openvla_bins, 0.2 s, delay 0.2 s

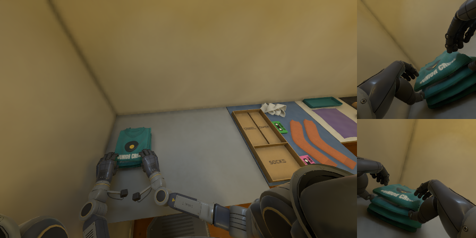R -202 223 659, -57 3 82, -10 -100 -3, 46, tips 15 16 125, 21 77 126, 4 77 125, -12 77 121, -27 80 109. L -340 231 652, -12 -1 99, 9 100 3, 46, tips 15 -16 124, 21 -77 125, 4 -78 126, -13 -78 122, -27 -80 109. Base. Camera 740, 0 -65 -76

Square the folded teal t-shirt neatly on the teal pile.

127 125 130 128 128 128 120 128 128 128 128 128 128 128 128 128 128 128 128 128 128 128 127 125 130 128 128 128 121 128 128 128 128 128 128 128 128 128 128 128 128 128 128 128 128 128 128
